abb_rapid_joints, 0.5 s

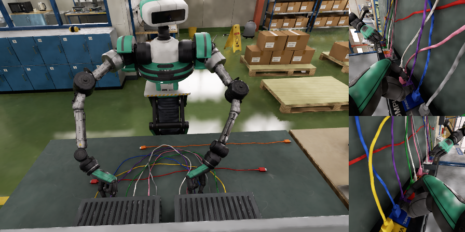R joints 83 37 -128 53 8 33 14, 633 -251 46, 70 4 -71, -17 98 -12, 2, tips 22 36 124, 16 59 126, 7 46 62, -10 44 55, -22 42 51. L joints 57 33 -76 64 104 -28 -114, 628 115 45, 72 -4 -69, 16 98 12, 1, tips 17 -37 124, 15 -61 126, 7 -45 63, -10 -44 55, -22 -42 51. Torso joints 337. Base. Camera 1078 38 795, -81 0 -59, 2 100 -3
T_ROB_R: MoveAbsJ [83.4,37.0,-128.4,53.2,7.6,33.1,13.7], vmax, fine, tool0;
T_ROB_R: g_MoveTo 1.5;
T_ROB_R: Set_thumb [21.6,35.7,123.6];
T_ROB_R: Set_index [15.6,58.9,125.8];
T_ROB_R: Set_middle [6.7,45.6,62.5];
T_ROB_R: Set_ring [-10.4,43.5,55.3];
T_ROB_R: Set_little [-21.9,41.8,50.7];
T_ROB_L: MoveAbsJ [57.2,33.1,-76.1,63.8,103.8,-27.7,-113.6], vmax, fine, tool0;
T_ROB_L: g_MoveTo 1.1;
T_ROB_L: Set_thumb [17.2,-37.1,123.8];
T_ROB_L: Set_index [15.3,-61.0,126.3];
T_ROB_L: Set_middle [6.8,-45.5,62.5];
T_ROB_L: Set_ring [-10.1,-43.5,55.5];
T_ROB_L: Set_little [-22.0,-41.9,50.8];
Set_torso [337.0];
Set_base [0.0,0.0,0.0];

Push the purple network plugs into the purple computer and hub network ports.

T_ROB_R: MoveAbsJ [82.5,35.1,-128.1,49.3,7.7,34.0,13.9], vmax, fine, tool0;
T_ROB_R: g_MoveTo 0.0;
T_ROB_R: Set_thumb [19.9,69.4,106.8];
T_ROB_R: Set_index [23.9,22.0,104.9];
T_ROB_R: Set_ring [-10.6,43.9,54.9];
T_ROB_R: Set_little [-21.1,41.5,51.0];
T_ROB_L: MoveAbsJ [57.3,32.4,-75.9,62.7,104.0,-28.1,-114.1], vmax, fine, tool0;
T_ROB_L: g_MoveTo 0.0;
T_ROB_L: Set_thumb [15.3,-71.5,105.7];
T_ROB_L: Set_index [23.3,-19.9,103.3];
T_ROB_L: Set_ring [-10.2,-43.6,55.2];
T_ROB_L: Set_little [-22.2,-41.9,51.2];
Set_base [-0.3,0.0,0.0];
